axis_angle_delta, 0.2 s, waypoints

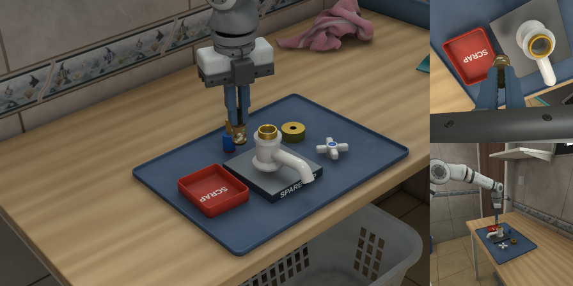R 662 -96 140, -1 0 -100, -72 -69 0, 8. Camera 247 750 698, 40 -74 -54, -89 -45 -6

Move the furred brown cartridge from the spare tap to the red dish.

position: 2.2 3.8 -2.8; rotation: -0.02 -0.02 1.00 4.2; gripper: 0.0
